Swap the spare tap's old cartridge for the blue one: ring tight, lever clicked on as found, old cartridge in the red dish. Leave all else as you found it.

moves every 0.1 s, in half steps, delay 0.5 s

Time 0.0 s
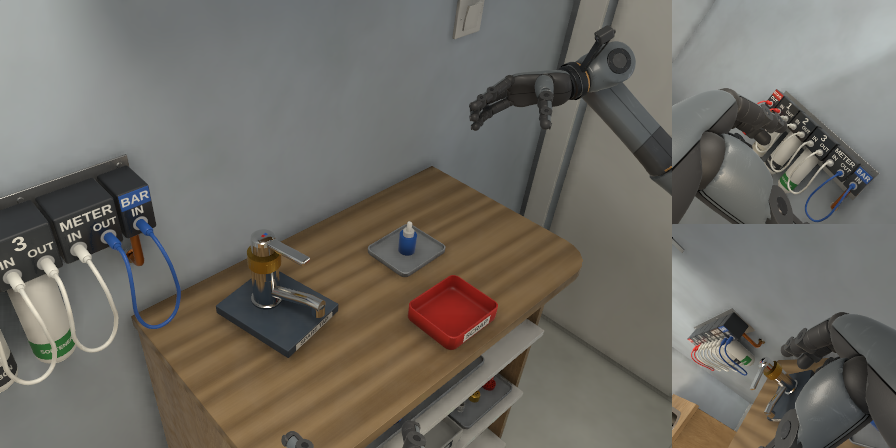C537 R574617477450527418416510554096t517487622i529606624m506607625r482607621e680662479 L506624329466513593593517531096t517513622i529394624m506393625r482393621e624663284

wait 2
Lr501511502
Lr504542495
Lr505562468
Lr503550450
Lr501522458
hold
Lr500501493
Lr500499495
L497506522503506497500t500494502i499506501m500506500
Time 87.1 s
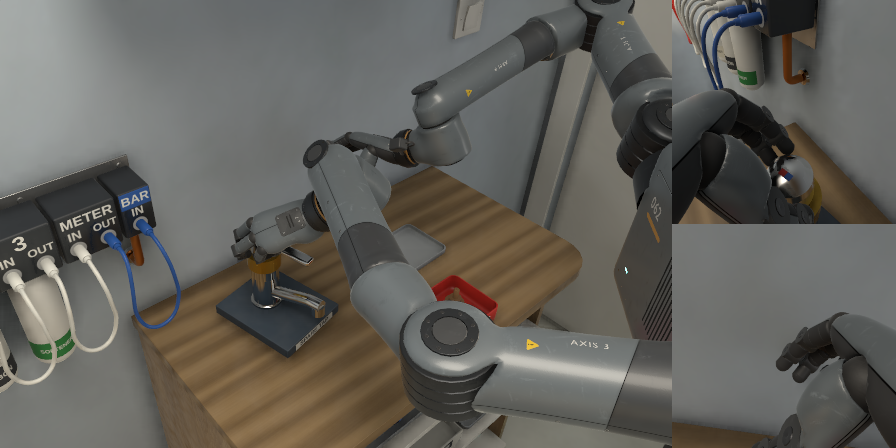C537 R503653483440579490452474584067t517505623i527588625m506588625r484588621e614585507 L472658445472582550588501548046t517484624i526422625m506422625r487460567e530615346

Lt501480496i499508498m500508497r500500499
Lt503463488i499516495m500516493r500500497
Lt505453480i498523492m500522490
L501496498t506455481i498523492r500500497
L501492498t506455481i498525492m500524490r500500497
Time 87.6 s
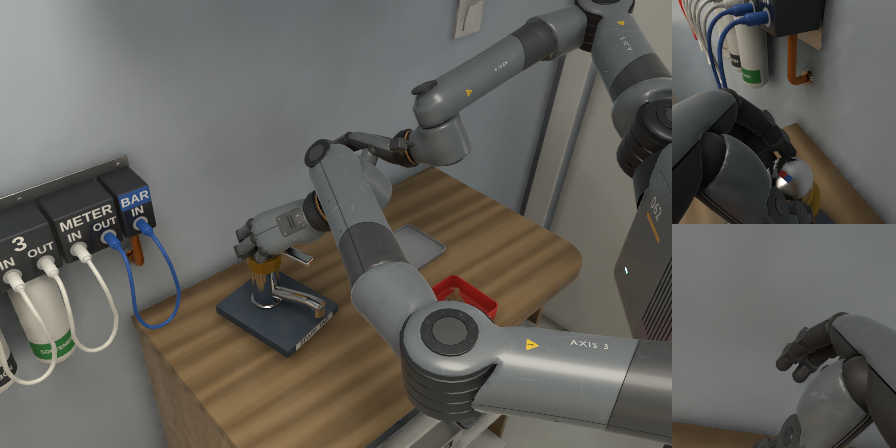C537 R503653483440579490452474584067t517505623i527588625m506588625r484588621e614585507 L472658444470581551587500550039t517484624i526429625m506429625r487460567e530615347

L501484498500502500500r500500497
L501478498498506499500i498525491r500500497
L500474500494512500500
L498474499489520501500t508455480r500499497
L500476500491522501500
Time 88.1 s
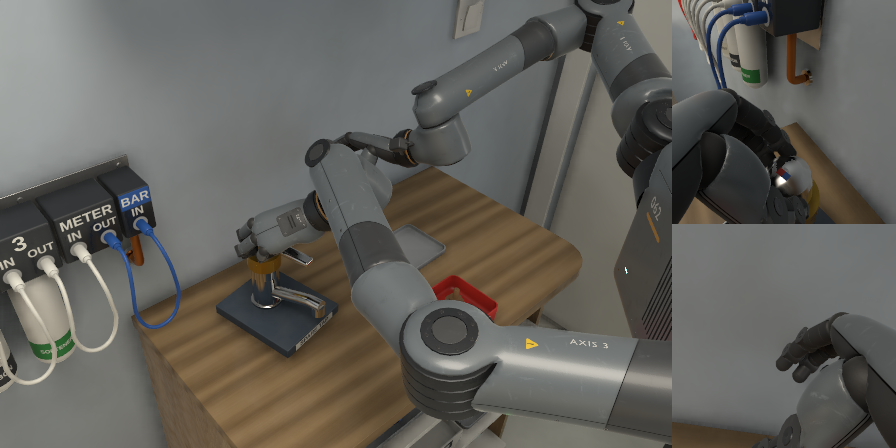C537 R503653483440579490452474584067t517505623i527588625m506588625r484588621e614585507 L472658445471581551587500550033t516479623i526429624m506429624r487460563e530615347

L499482497493518502500
L501490498496512501500r500499499
hold
L500498500
hold
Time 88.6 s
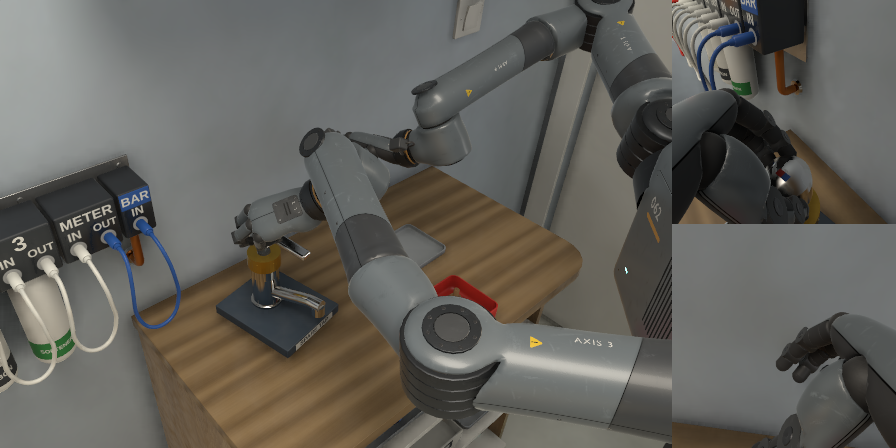C537 R503653483439579490452474584067t517505623i527588625m506588625r484588621e614585507 L472652445476584549592503540033t516479623i526430624m506430624r487459558e529612345

hold
L500504500
L500510500e501514503
L502516501
L503518499
L503516499
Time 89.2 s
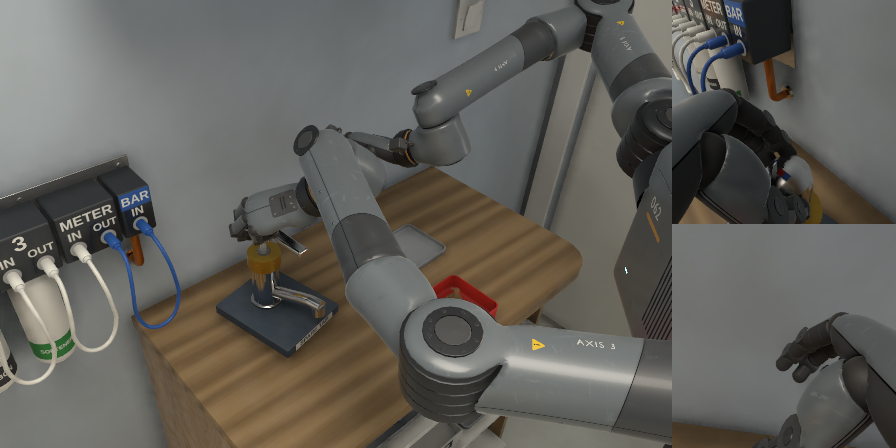C537 R503653483440579490452474584067t517505623i527588625m506588625r484588621e614585507 L472650444479585549594504533033t517479623i526430624m506430624r487458557e529610343

L500512500
hold
hold
hold
hold
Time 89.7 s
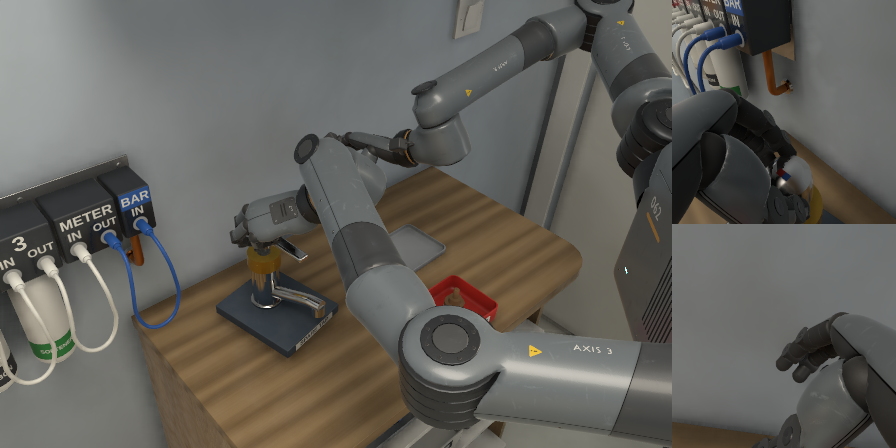C537 R503653483440579490452474584067t517505623i527588625m506588625r484588621e614585507 L472654444479585549594504533033t517479623i526430624m506430624r487458557e529613343

hold
L503498499
hold
L501498498
hold
hold
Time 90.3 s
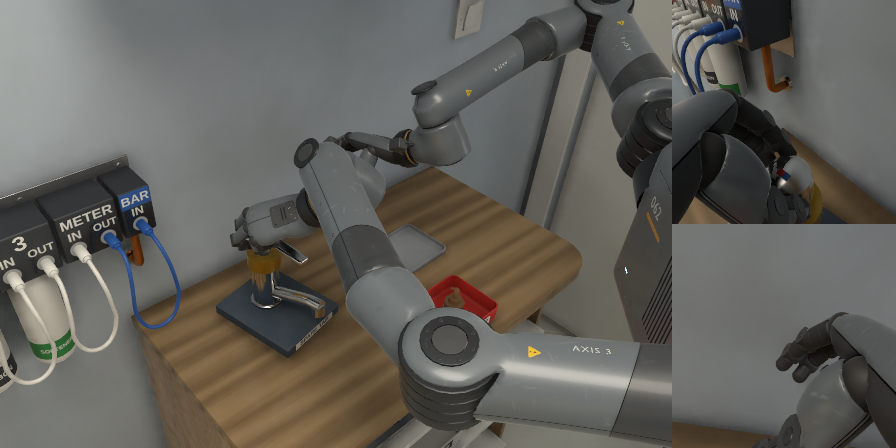C537 R503653483440579490452474584067t517505623i527588625m506588625r484588621e614585507 L472655445479585549594504533033t517479623i526430624m506430624r487458557e529614343

L501506498
L501514498
L503516499
L503514499
hold
L501504498
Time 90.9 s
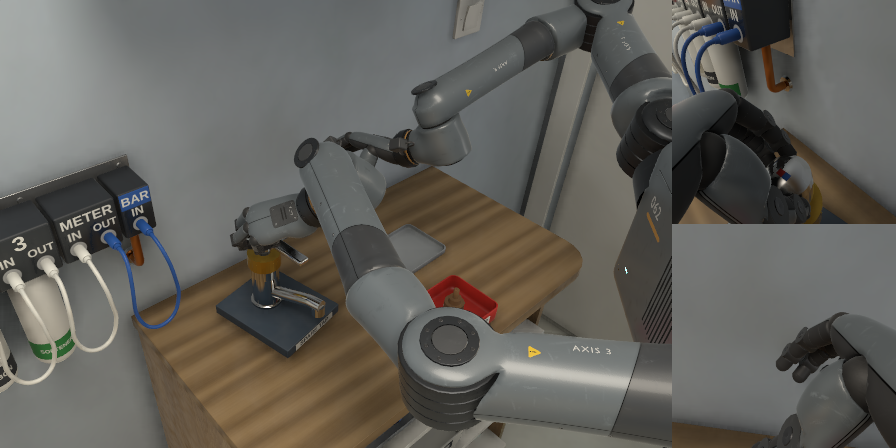C537 R503653483440579490452474584067t517505623i527588625m506588625r484588621e614585507 L472655445479585549594504533033t517479623i526430624m506430624r486458557e529614343

L501504498
hold
Lt503465487i498520494m500518493
L501502498t501487498i499507499m500506499
L501500498t500501500i500499500m500499500
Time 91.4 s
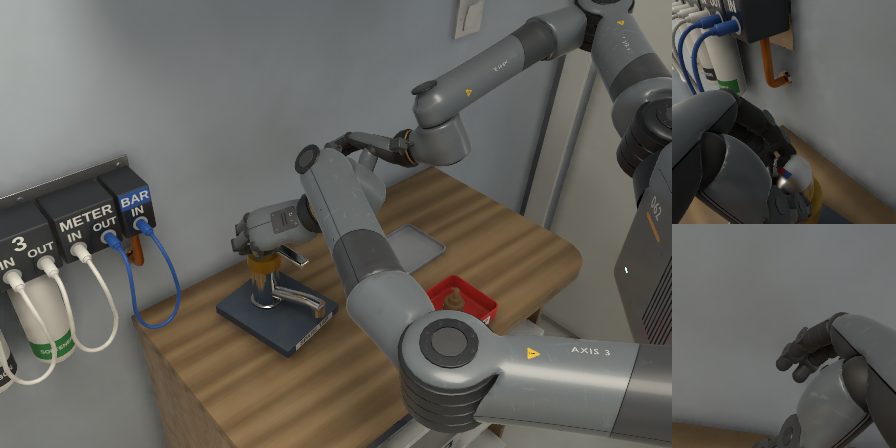C537 R503653483439579490452474584067t517505623i527588625m506588625r484588621e614585507 L472658445479585549594504533033t518478623i526429624m506430624r487458557e529615343

Lt500501500i500499500
Lt500501500i500499500m500499500
Lt500501500i500499500m500498500
Lt499506500i500495500m500495500r500501501
Lt498507500i501492500m500492500r500501505
L500498500t498504500i501494500m500495500r500501505
L500494500t499500500i500499500m500498500r500501506
L501488498i500502500r500501505
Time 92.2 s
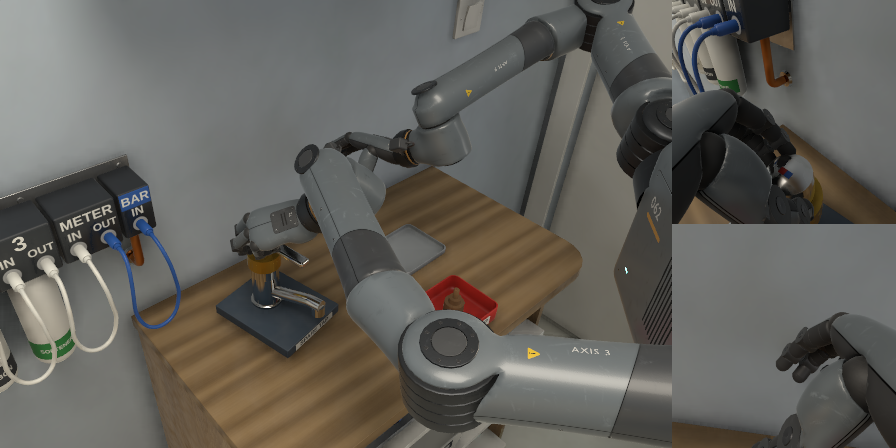C537 R503653483440579490452474584067t517505623i527588625m506588625r484588621e614585507 L472658445479585549594504533038t519481624i526427625m506428625r487458557e529615343

L501480496t500498500
L501474496r500500502
L503472499
L501472503
L501474509
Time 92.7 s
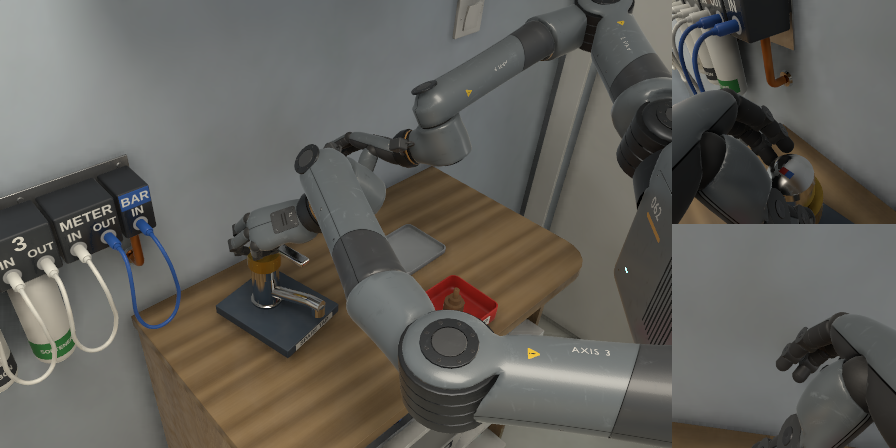C537 R503653483440579490452474584067t517505623i527588625m506588625r484588621e614585507 L472658444479585549594504533051t517487624i527419625m506421625r487459563e529615343

L500478513
L500484513
L501490511
hold
L499498502
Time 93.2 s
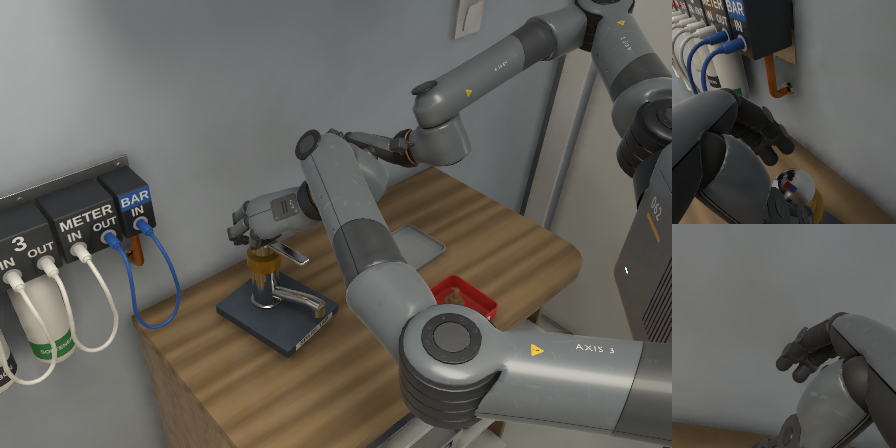C537 R503653483439579490452474584067t517505623i527588625m506588625r484588621e614585507 L473652444479585549594504533048t517485624i526421625m506421625r487460566e529611343

hold
hold
Lt500497500i500503500m500503500
Lt500495500i499505500m500505500
Li499505500m500505500
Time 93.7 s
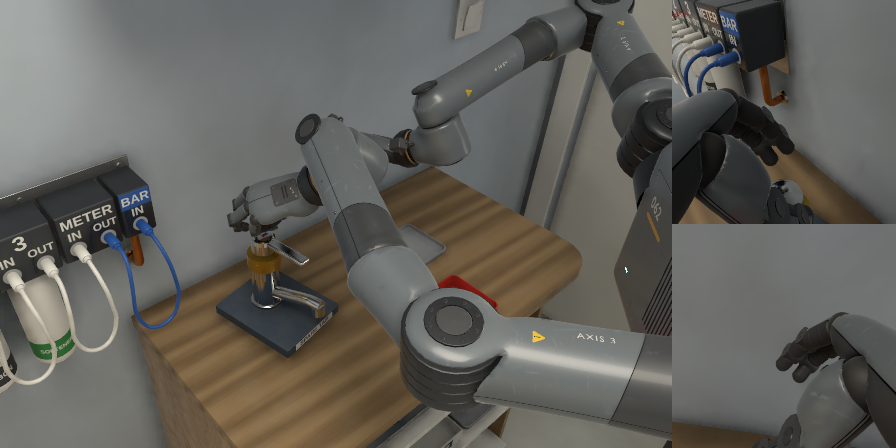C537 R503653483439579490452474584067t517505623i527588625m506588625r484588621e614585507 L473647447479585549594504533048t517485624i526421625m506421625r487460566e529610345

Lt500496500i499506500m500505500
Lt500496500i499506500m500505500
Lt500496500i499506500m500505500
Lt500496500i499506500m500505500
Lt500496500i499506500m500506500
Lt500496500i499507500m500506500
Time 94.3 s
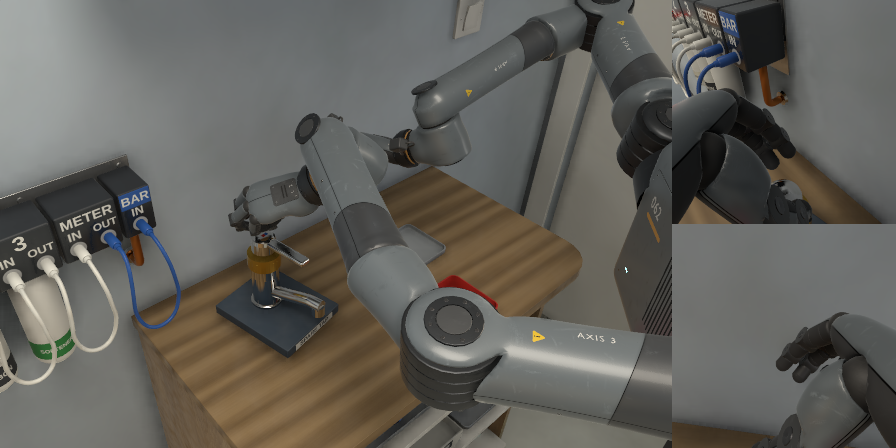C537 R503653483440579490452474584067t517505623i527588625m506588625r484588621e614585507 L473647447479585549594504533038t517481624i526426625m506426625r487460566e529610346

Lt500495500i499507500m500506500
Lt500495500i499507500m500506500
Lt500495500i499507500m500506500
Lt500495500i499507499m500506500
Lt500495500m500506500
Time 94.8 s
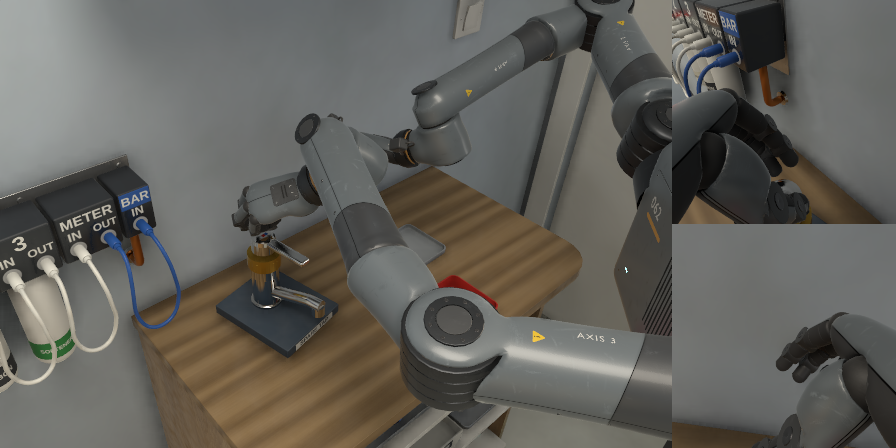C537 R503653483440579490452474584067t517505623i527588625m506588625r484588621e614585507 L473647447479585549594504533023t517475624i525436625m506434625r487460566e529610346

Lt499495500m500506500
Lt499495500
Lt500495500
Lt500494500
Lt500498499i500501500m500501499
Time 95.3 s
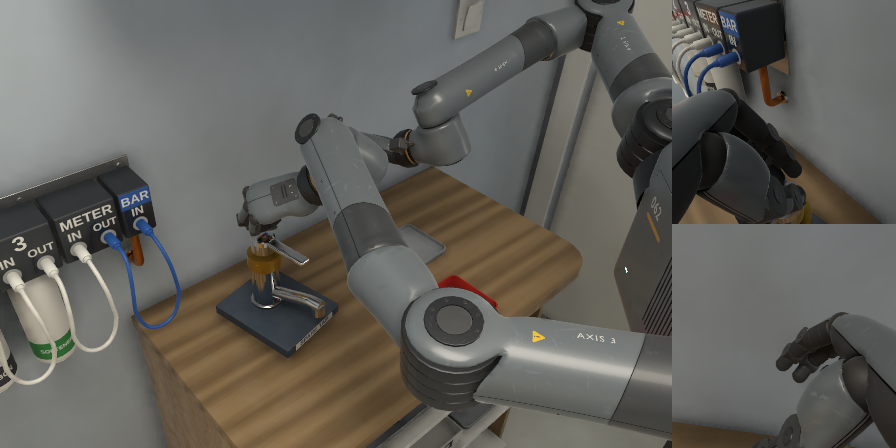C537 R503653483440579490452474584067t517505623i527588625m506588625r484588621e614585507 L473647447479585549594504533006t517468624i524447625m506444625r487460566e529610346

Lt501494498i500503499m500503498r500500499
Lt501489496i499506498m500505497r500500497
Lt501491497i500505498m500503498
L503508499t501497499i500502499m500501500r500500497
L502516501r500500497
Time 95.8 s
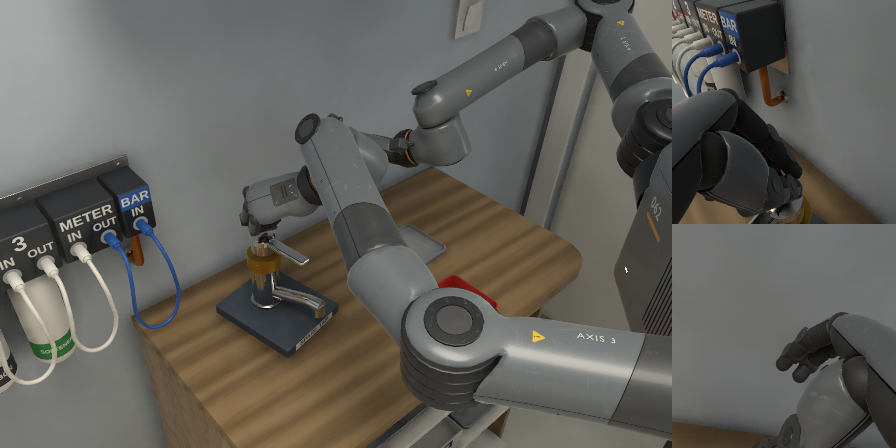C537 R503653483440579490452474584067t517505623i527588625m506588625r484588621e614585507 L473647447479585549594504533000t517461624i524448625m506449625r487460566e529610346

L500518500
L500516500m500500499r500499498
L500518500r500499500
L501522498
L503522499m500500501
hold
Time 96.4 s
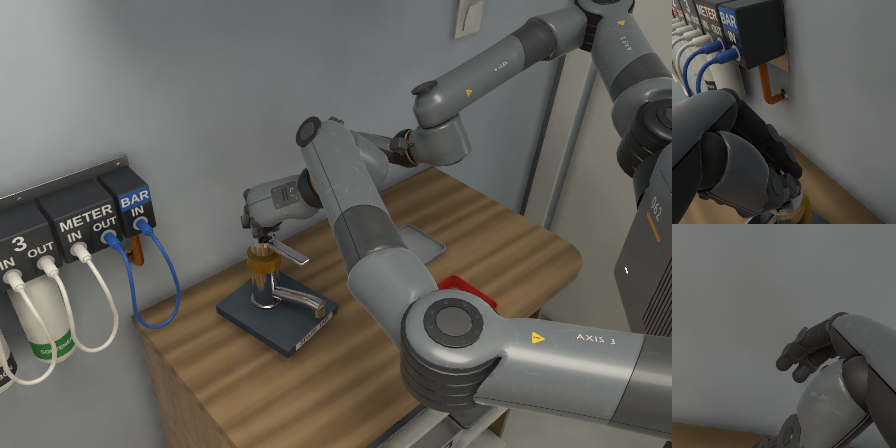C537 R503653483439579490452474584067t517505623i527588625m506588625r484588621e614585507 L473649447479585549594504533000t517460623i524448624m506450624r487460562e529610346

hold
hold
L499526502
L497530501
L499530502
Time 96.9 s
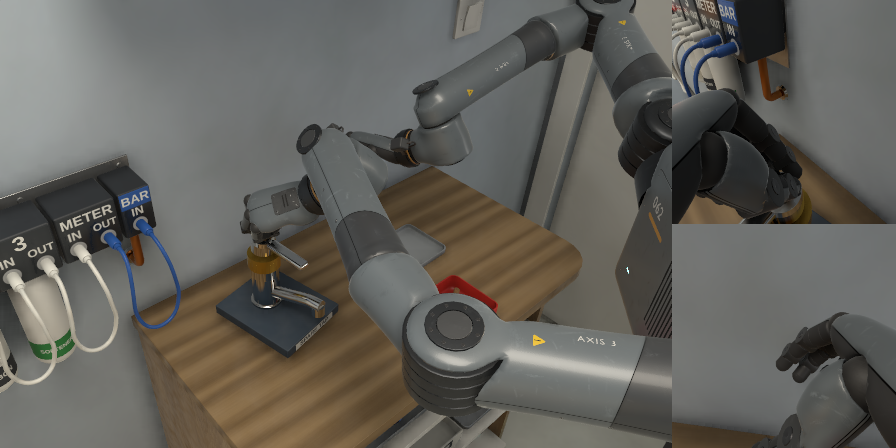C537 R503652483439579490452474584067t517505623i527588625m506588625r484588621e614585507 L473651447478584549594505533000t517460623i524448624m506451622r487459561e529611345

hold
hold
L502520501
L504510501
L502498501
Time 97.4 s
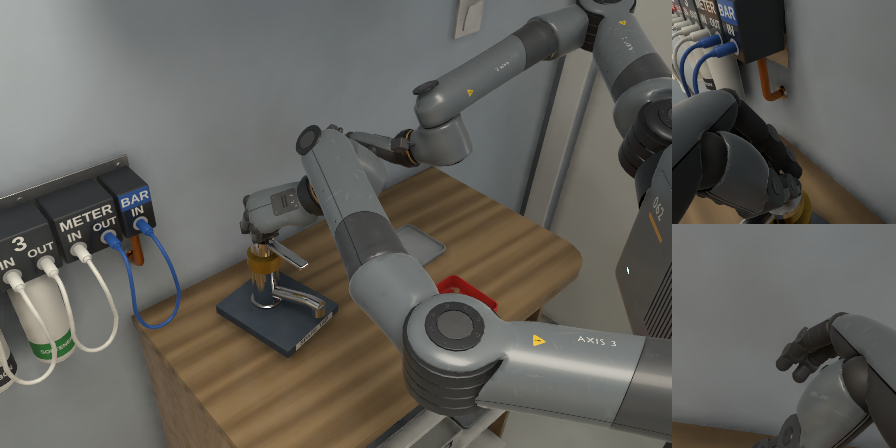C537 R503652483439579490452474584067t517505623i527588625m506588625r484588621e614585507 L472651447478584550594505533000t517460623i524448624m506452621r487459561e529611346

L503486499
L503478499
L503478499
L501486498
hold
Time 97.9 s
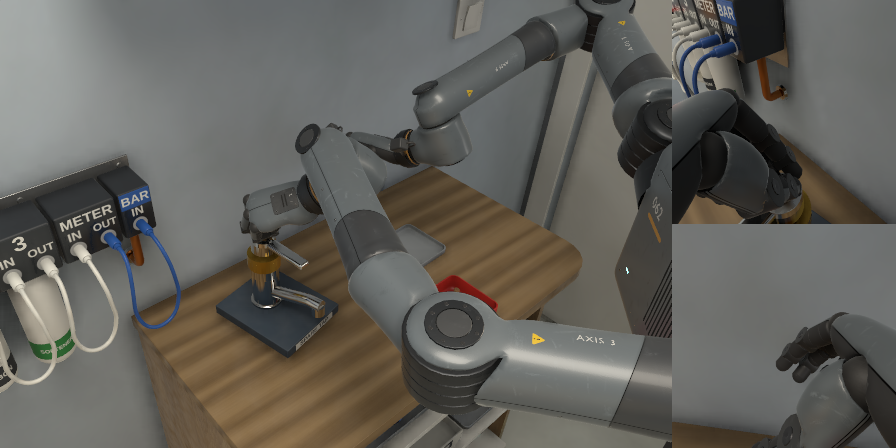C537 R503652483439579490452474584067t517505623i527588625m506588625r484588621e614585507 L472651447479585549594505533000t517460623i524448624m506452622r487459561e529611346

hold
hold
hold
hold
Lt500499500i500499500m500497501
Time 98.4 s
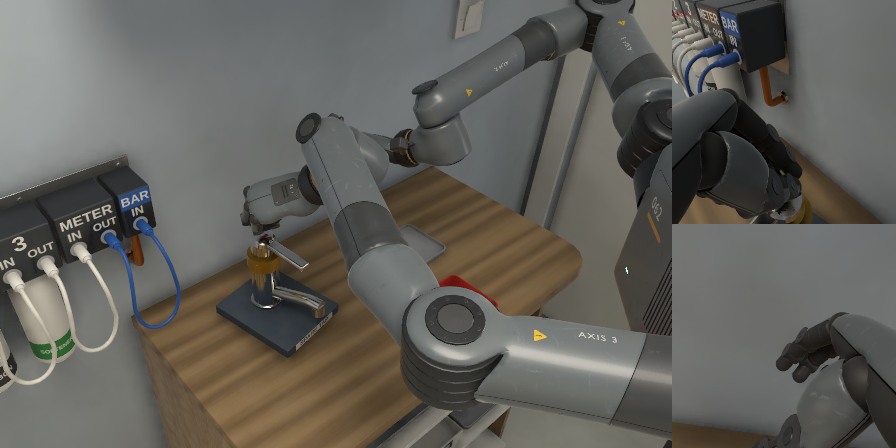C537 R503652483439579490452474584067t517505623i527588625m506588625r484588621e614585507 L473647447479585549594504533000t517460623i524448624m506451624r487459561e529609345

Lt500512501i501487502m500485502r500501502
Lt500525501i502476502m500476502r500501505
Lt500527500i502476500m500475500r500501505
Li502481498m500480499
Lm500489499
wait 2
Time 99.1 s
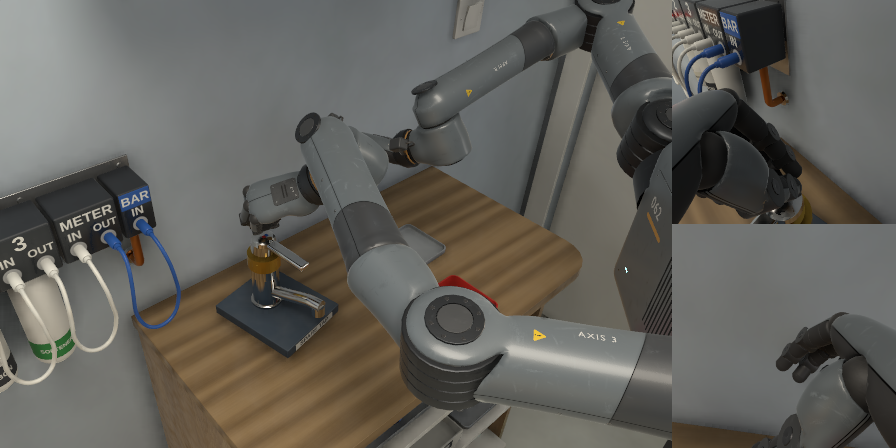C537 R503653483440579490452474584067t517505623i527588625m506588625r484588621e614585507 L473647447479585549594504533001t517462624i524445625m506445625r487459562e529609345

hold
hold
L501500496502498501500
L500500487507494498500
L500504483511492498500
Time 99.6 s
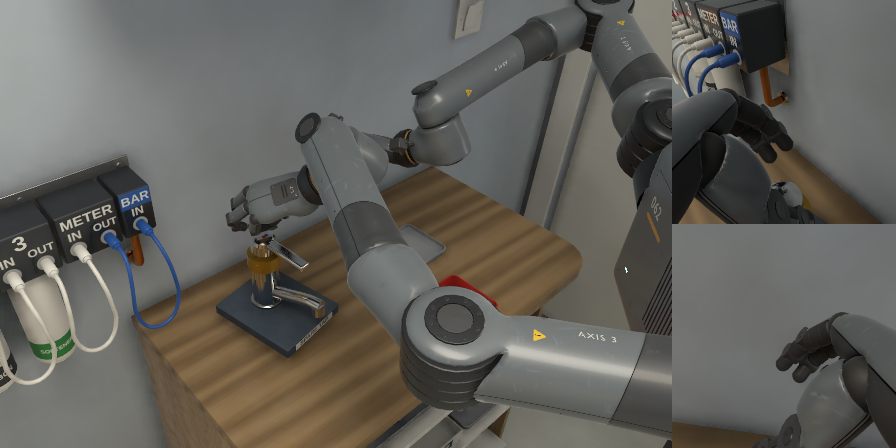C537 R503653483440579490452474584067t517505623i527588625m506588625r484588621e614585507 L473647447479585549594504533056t517489624i527417624m506417625r487460567e529609345

L500512483511492498500
L499524489507494498500e499520489
L501530498e501520496
L501534503e502518501
L499532504e502516505
L499528504
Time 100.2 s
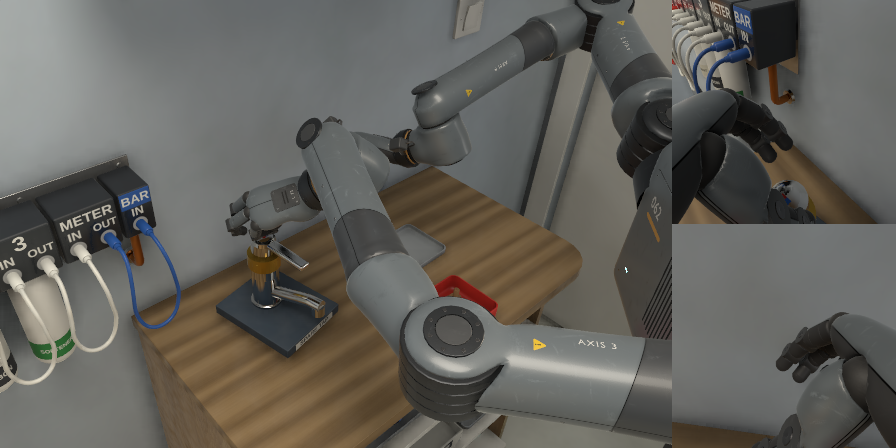C537 R503653483439579490452474584067t517505623i527588625m506588625r484588621e614585507 L473648445478582553593501537056t517489624i527417624m506417625r487460567e529610343

L499520502
L500512500
hold
hold
hold
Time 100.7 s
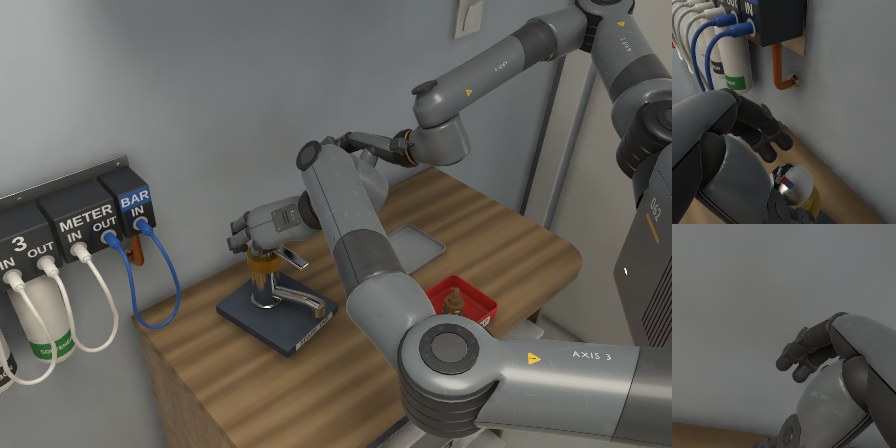C537 R503653483439579490452474584067t517505623i527588625m506588625r484588621e615586507 L472656444477581554592500539056t517489624i527417624m506417625r487460567e529615342

Lt500494500i499505500m500505500
hold
Lt500495500i499505500m500505500
Lt500496500i500505500m500505500
Lt500496500m500505500
Li500504500m500505500
Lt500501500i500504500m500505500
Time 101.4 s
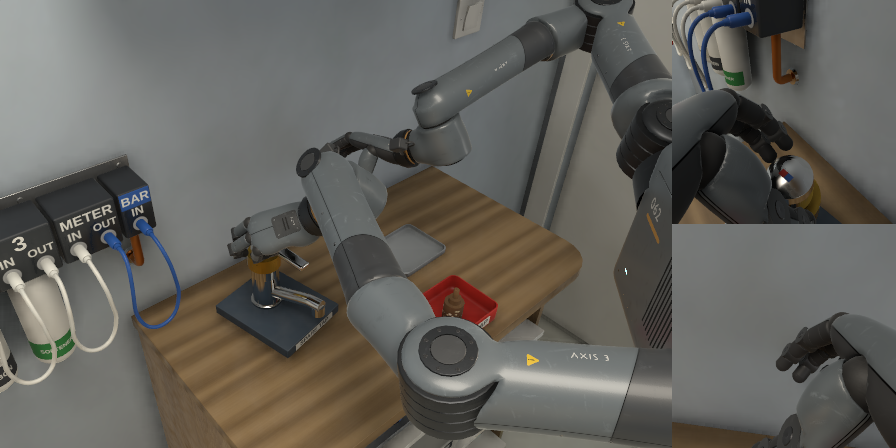C537 R503653483439579490452474584067t517505623i527588625m506588625r484588621e615586507 L472658444477581554592500539054t517488624i527418624m506418625r487460567e529616342

Li500504500m500505500
Li500501500m500499500
Lt501483497i500506499m500507498r500500499
Lt503467491i499514497m500514495r500500497
Lt503464488i499517495m500517493
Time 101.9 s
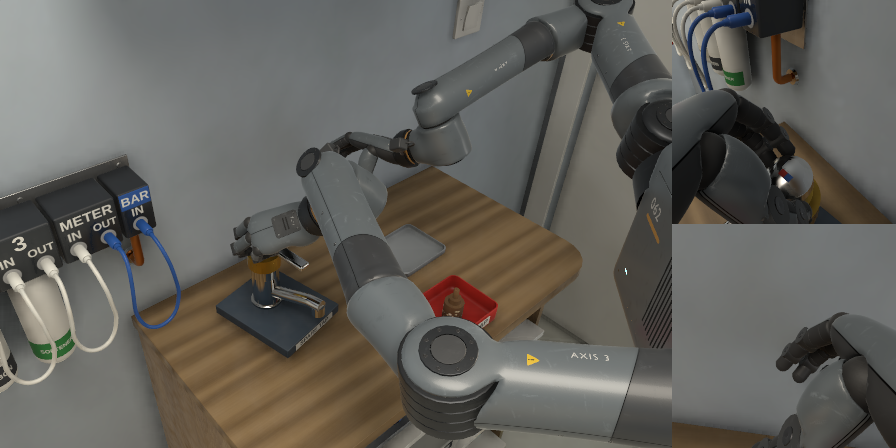C537 R503653483439579490452474584067t517505623i527588625m506588625r484588621e615586507 L472658444477581554592500539039t517482624i526426624m506427625r487460567e529616342

L498498499t503468490i499516496m500516494r500500497
L498494499t504467489i499518495m500518493r500500497
L498486499r500500497
L500476500497498501500t505462486i498520494m500520492r500500497
L500474500495498502500t506458483i498522493m500522491r500500497
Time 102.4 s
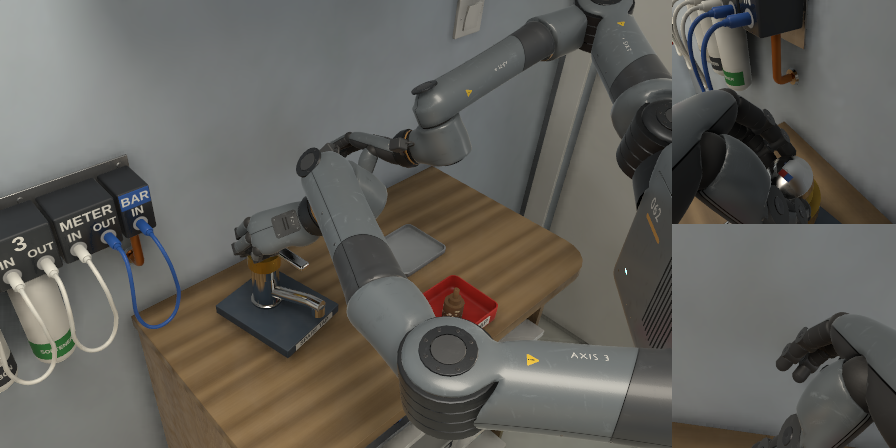C537 R503653483439579490452474584067t517505623i527588625m506588625r484588621e615586507 L472658444477581554592500539035t517479623i526428624m506429625r487460565e529616342

L500474500491498501500t507454479i498524492m500524490
L500478500491498501500t506459484i498520494m500521492r500499498
L503482503491498501500t505467489i499517496m500518494r500499498
L502488501t505465488i498519495m500519493
Lt506460484i498521493m500521491r500499499
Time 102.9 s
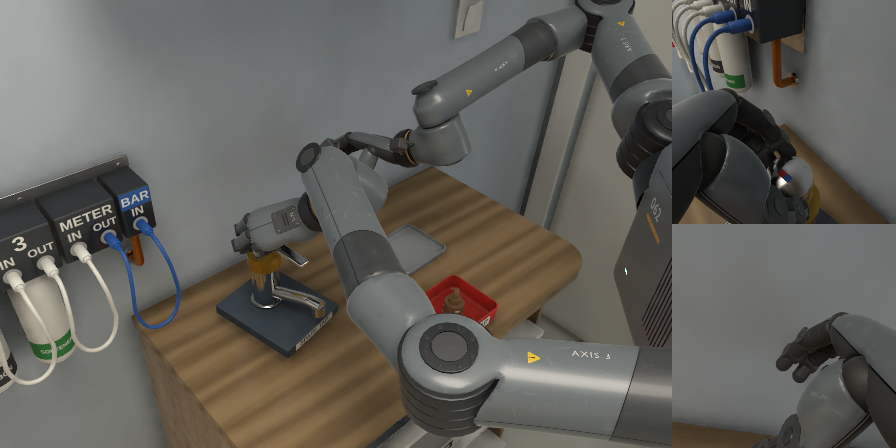C537 R503653483440579490452474584067t517505623i527588625m506588625r484588621e615586507 L472655444477582553592500540034t516479623i526429624m506430624r487460560e529615343

Lt506456481i498523492m500523490r500498499
Lt506454480i498524492m500524489
hold
Li498524492
hold
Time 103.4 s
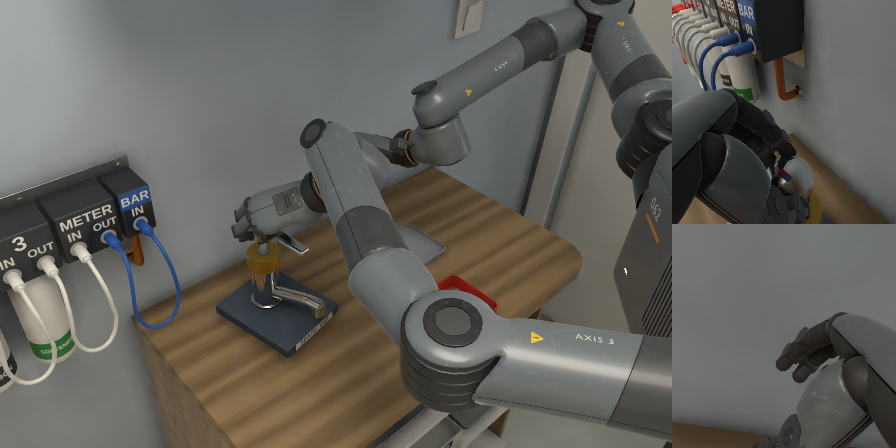C537 R503653483439579490452474584067t517505623i527588625m506588625r484588621e615586507 L472650445475585547591504541033t516479623i526429625m506430625r487459557e529610346

L501504498
L501510498
L500514500
L500518500
L502518501t508454480
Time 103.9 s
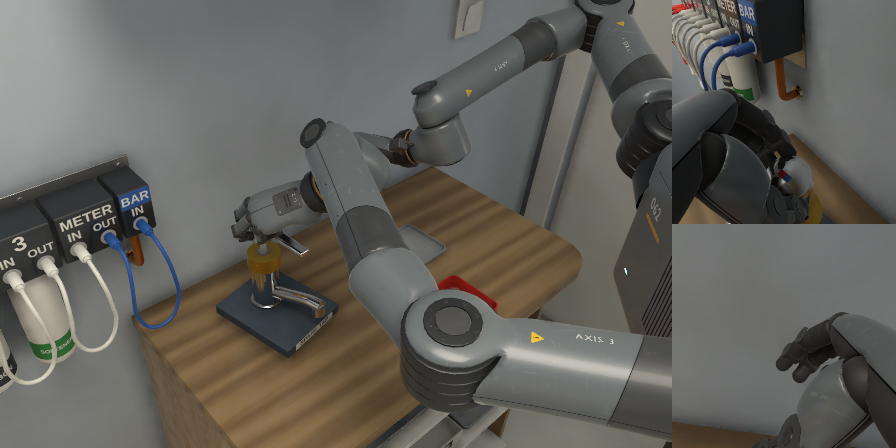C537 R503653483440579490452474584067t517505623i527588625m506588625r484588621e615586507 L472650445475585547591504541033t515479623i526429624m506430625r486457556e529610346

L502518501
L498520499
L498516499
L501512498
L501510498
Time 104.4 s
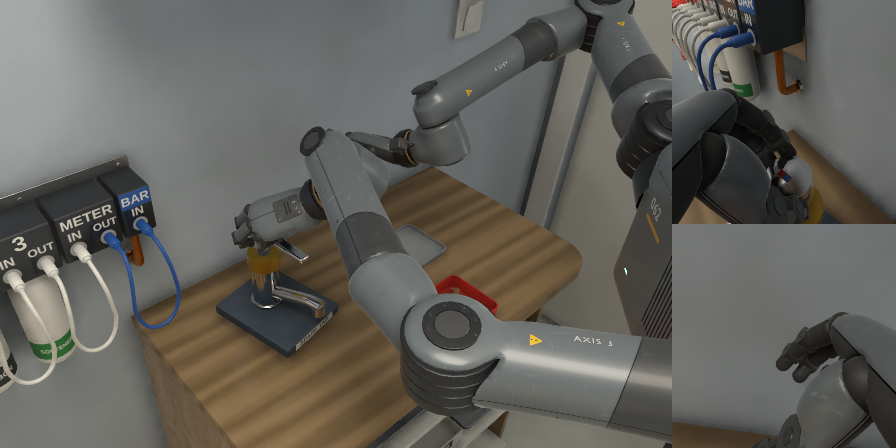C537 R503653483440579490452474584067t517505623i527588625m506588625r484588621e615586507 L472654445475585547591504541033t516479623i526429624m506430625r486457556e529612346

hold
hold
L501504498t504464487i498519495m500518493
L501500498t501487498i499506499m500506498
Lt500501500i500499500m500499500
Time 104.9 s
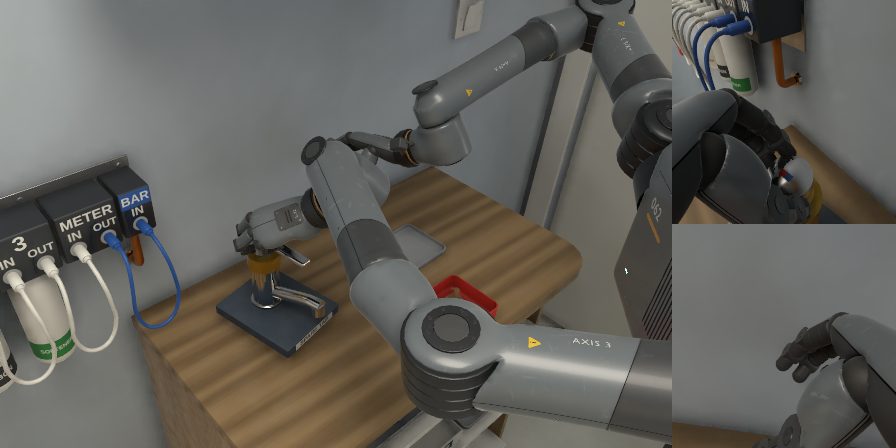C537 R503652483439579490452474584067t517505623i527588625m506588625r484588621e615586507 L472657445475585547591504541033t517479624i526429624m506430625r486457556e530613346

Li500499500m500499500
Lt499501500i500499500m500498500
Lt499501500i500498500m500498500
Lt499506500i501495500m500495500r500501502
L500498500t499507500i501492500m500494500r500501505
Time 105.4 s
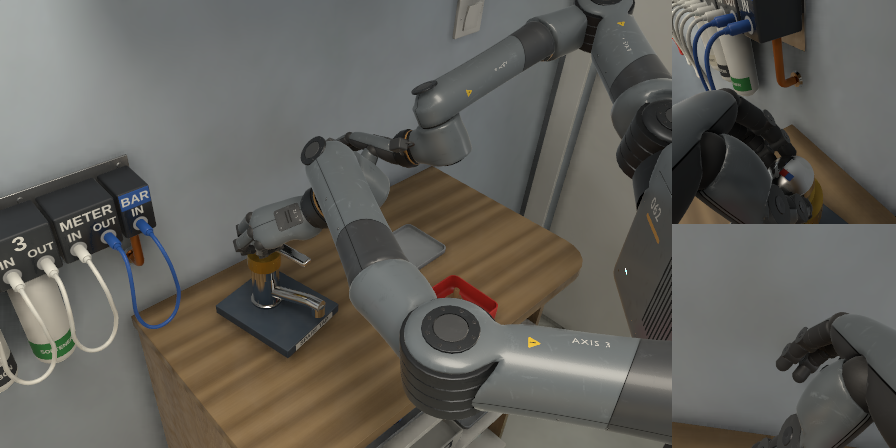C537 R503653483440579490452474584067t517505623i527588625m506588625r484588621e615586507 L472657445475585547591504541035t518480624i526428625m506430625r486457556e530613346

L502494501t499503500i500495500r500501505
L503488499i500499500r500501505
L501480496t500498500i500502500r500501505
L501474496r500501505
L501472498
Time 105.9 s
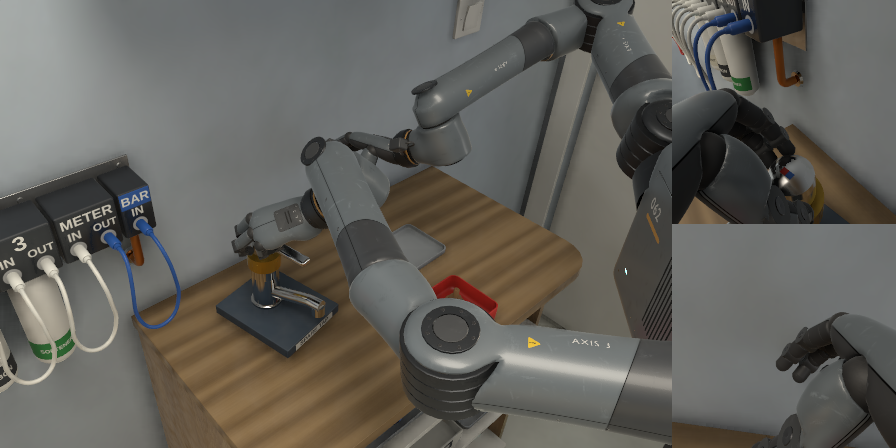C537 R503653483440579490452474584067t517505623i527588625m506588625r484588621e615586507 L472658444475585547591504541045t517485624i526423625m506425625r487458557e530613346

L501472503
L499476508
L497480514
L497486514
L501492511
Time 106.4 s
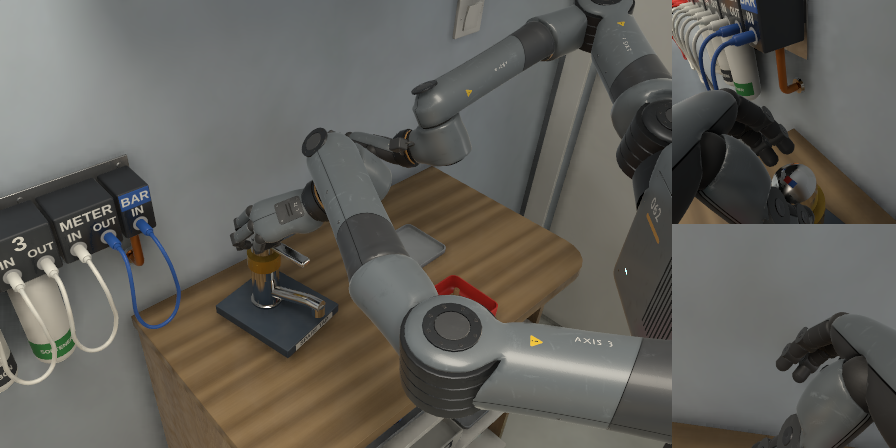C537 R503653483439579490452474584067t517505623i527588625m506588625r484588621e615586507 L473653444475585547591504541048t517486624i526421625m506421625r487459566e529612345

L501496504
hold
L500500500
hold
hold
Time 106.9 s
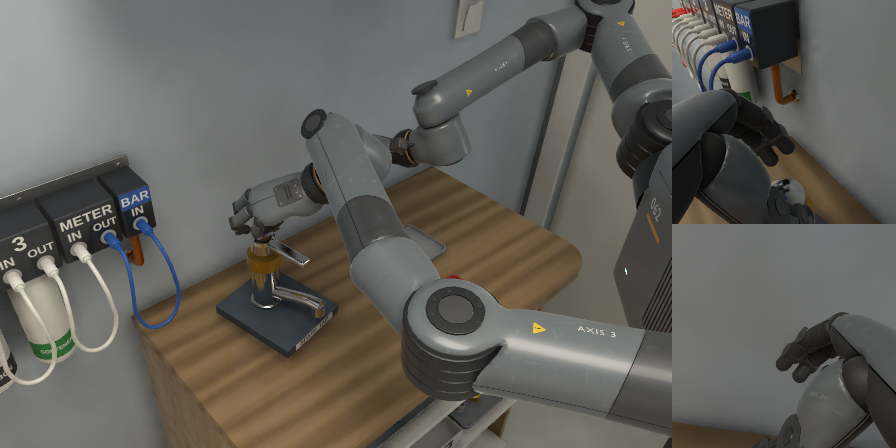C537 R503653483439579490452474584067t517505623i527588625m506588625r484588621e615586507 L473648447475585547591504541048t517485624i526421625m506421625r487460567e530609348

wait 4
Lt500495500i500505500m500506500
hold
L500500500t500495500i499506500m500506500
Lt500495500i499506500m500506500
L500500500t500495500i499506500m500506500
Lt500495500i499506500m500506500
Lt500495500i499506500m500506500
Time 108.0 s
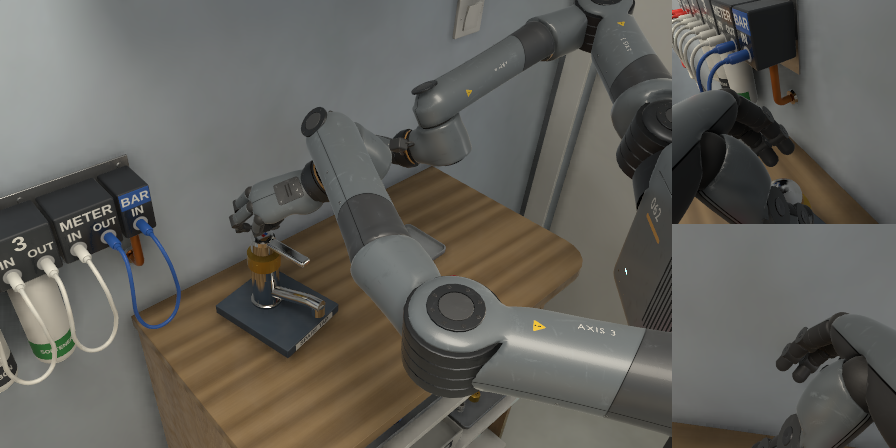C537 R503653483440579490452474584067t517505623i527588625m506588625r484588621e615586507 L473647447475585547591504541045t517484624i526423625m506423625r487460567e530608348

Lt500495500i499506500m500506500
Lt500495500i499506500m500506500
Lt500494500i499506500m500506500
Lt500494500i499507500m500506500
Lt500494499i499507499m500506499
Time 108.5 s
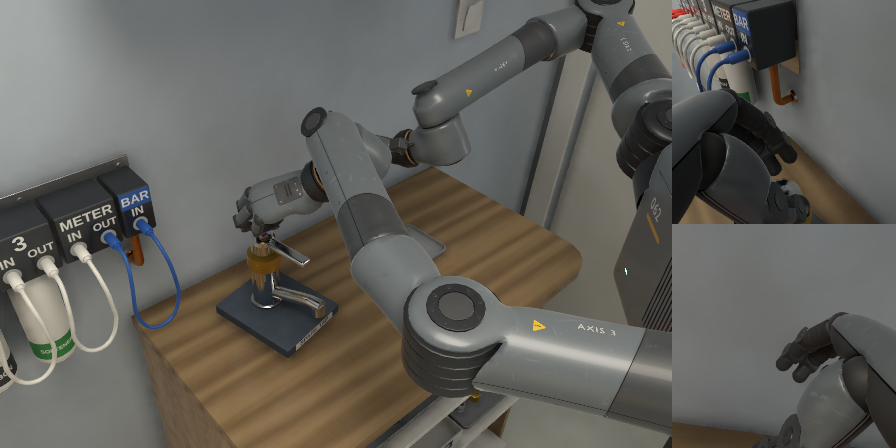C537 R503653483440579490452474584067t517505623i527588625m506588625r484588621e615586507 L473647447475585547591504541027t517476624i525432625m506433625r487460567e530608349

Lt500494499i499507499m500506499
Lt500495500
Lt500496500
Lt500496500
Lt500498500
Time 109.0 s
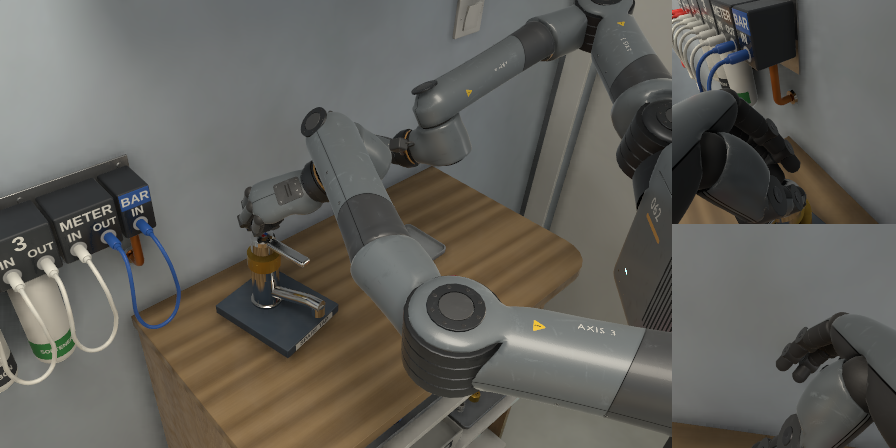C537 R503653483440579490452474584067t517505623i527588625m506588625r484588621e615586507 L473647447475585547591504541010t517468624i524442625m506443625r487460567e530608349

Lt500496498i500503499m500502499r500500499
Lt501491497i500505498m500504498r500500497
Lt501487495i499507497m500506497
Lt501495499i500503499m500501500r500500497
L500504500t501498500i500502500r500500497
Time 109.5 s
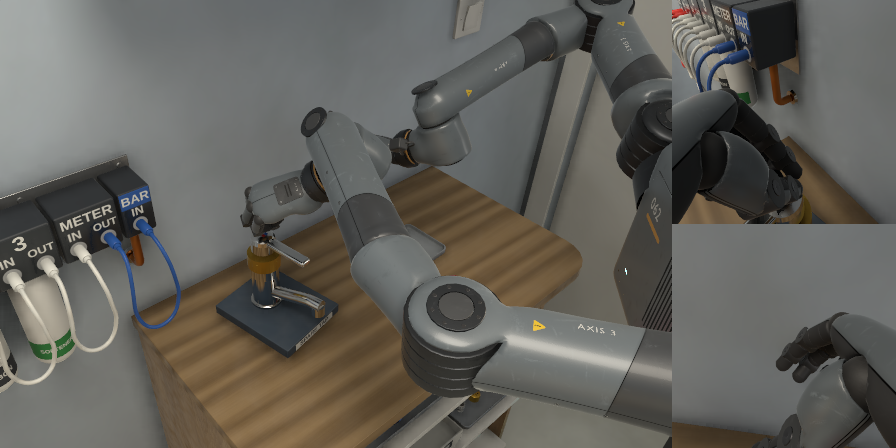C537 R503653483440579490452474584067t517505623i527588625m506588625r484588621e615586507 L473647447475585547591504541000t517461624i524448625m506449624r487460567e530608349

L500512500r500500497
L500518500r500499498
L498518499
L497518501
L497520501r500500501e502516501
L499522502
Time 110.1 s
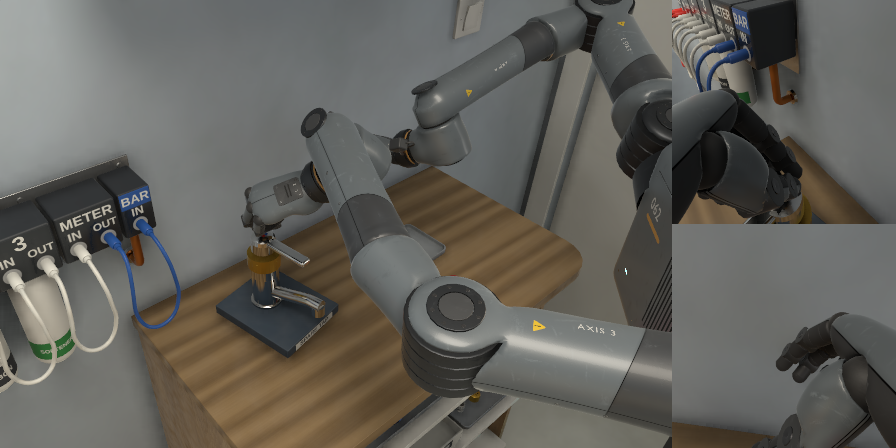C537 R503653483439579490452474584067t517505623i527588625m506588625r484588621e615586507 L473648447475585547591504541000t517460623i524448625m506450624r487459562e530609349

L499522502t500496499i500502499
hold
hold
hold
L502508501
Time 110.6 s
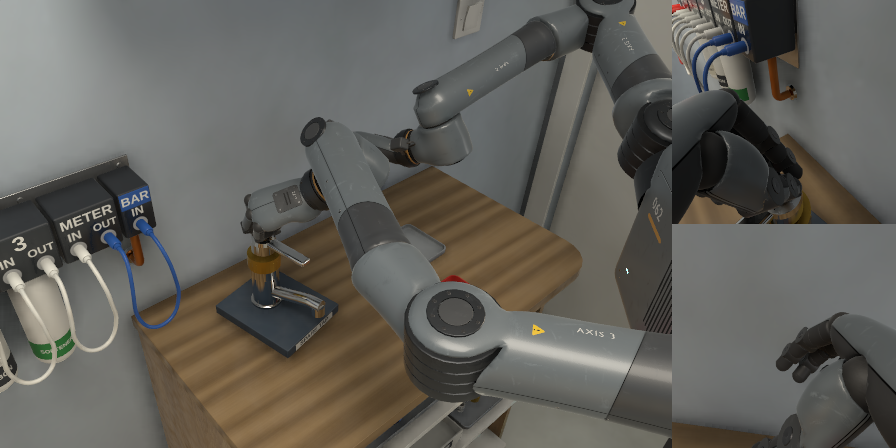C537 R503652483439579490452474584067t517505623i527588625m506588625r484588621e614586507 L472651447474584547591505541000t517460624i524449625m506452622r487459561e530611349

L503498499
L500492500
L498488499
L496488499
L492494499
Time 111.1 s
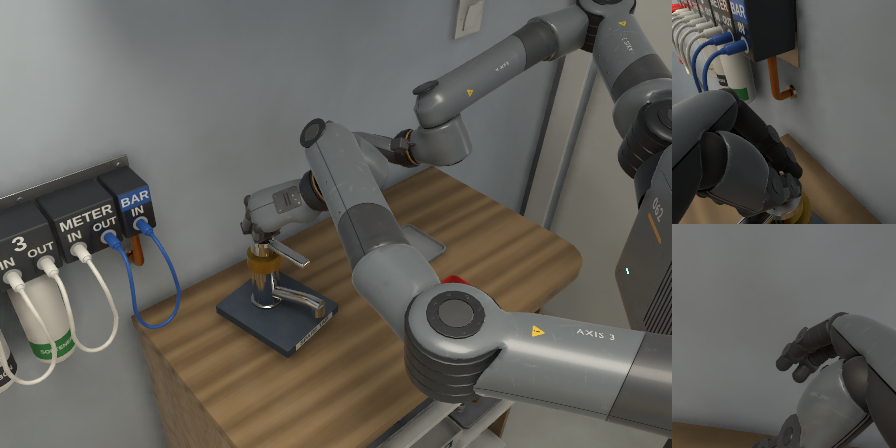C537 R503652483439579490452474584067t517505623i527588625m506588625r484588621e614586507 L472651447475585547591505541000t517460624i524449625m506453621r487459561e530611349

L494502500
L497508501
L499512502
L497512501
L496516501
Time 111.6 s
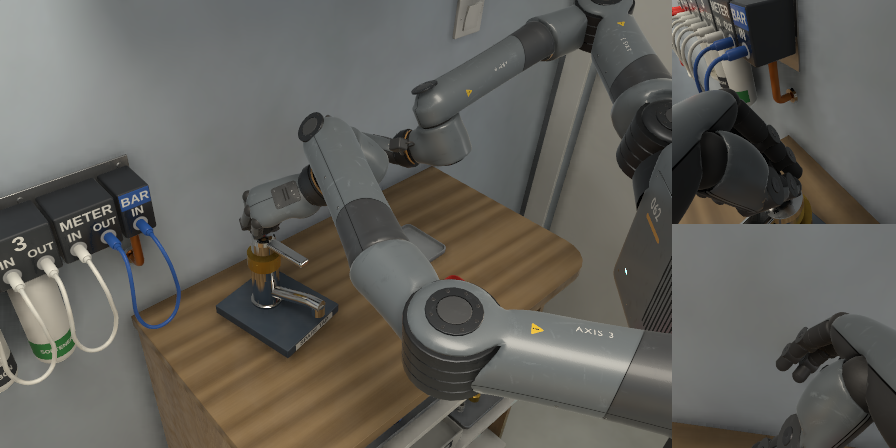C537 R503653483440579490452474584067t517505623i527588625m506588625r484588621e615586507 L472649447475585547591504541000t517460624i524448625m506451623r487459561e530610349

L494522500
L496522501
hold
L497520501
hold
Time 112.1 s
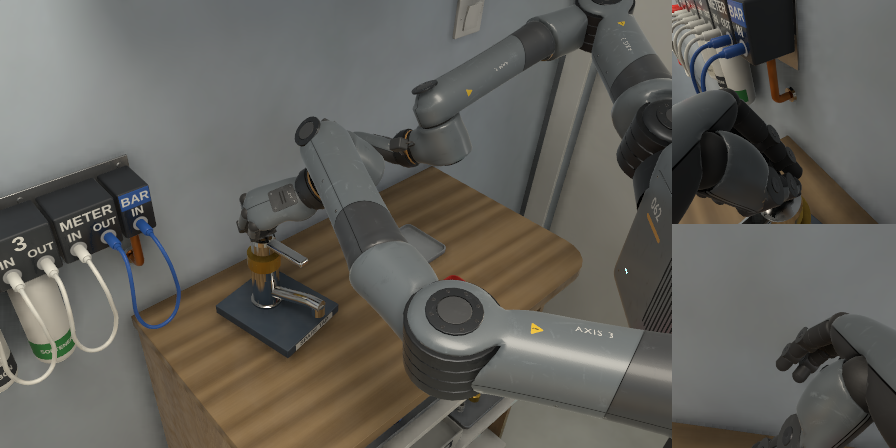C537 R503652483439579490452474584067t517505623i527588625m506588625r484588621e615586507 L470651447475585547591504541000t517460624i524448625m506452623r487459561e530610349

hold
L496526501
L494530500
L496530501
hold
Lt501492497i500505498m500498503
Lt501487495i499507497m500500502r500500498
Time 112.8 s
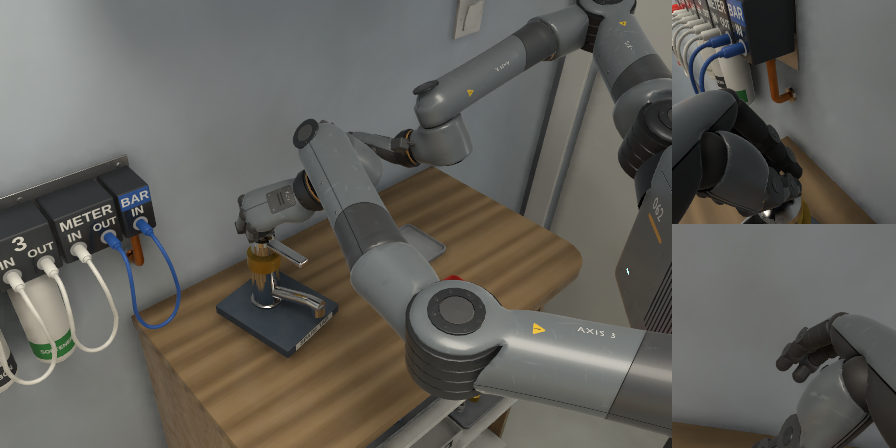C537 R503652483439579490452474584067t517505623i527588625m506588625r484588621e614586507 L470651447475584547591504541000t517460624i524448625m506454621r487459561e530611350

Lt501487495
L498524499r500499497
L500520500
L500516500r500499498
L500514500
hold
Lt501491497i500505498m500498502r500499498
Lt500498499i500501500m500495504r500499499
